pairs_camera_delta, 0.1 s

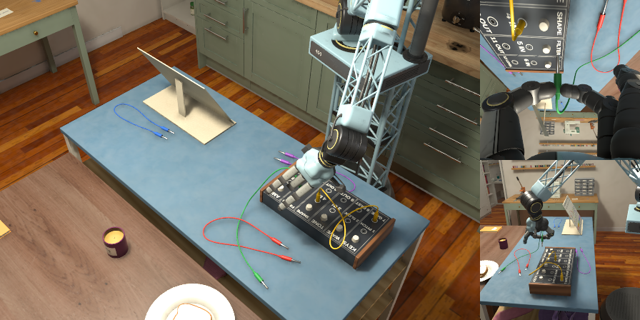R 175 65 1542, -36 38 85, -70 49 -52, 5, tips 0 -18 158, 30 95 177, 0 10 160, -30 95 176. Base. Camera 1325, 0 -71 -70

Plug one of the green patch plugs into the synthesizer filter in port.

position x=+15 y=-30 z=+25 rotation rx=+6.5 ry=-7.5 rz=+1.3 grip=-5 thumb thumb_x=+0 thumb_y=+17 thumb_z=-11 index index_x=+0 index_y=+1 index_z=+0 middle middle_x=+0 middle_y=-24 middle_z=-16 ring ring_x=+0 ring_y=+0 ring_z=+0 | base forward=+0 left=+0 turn_left=+0.0
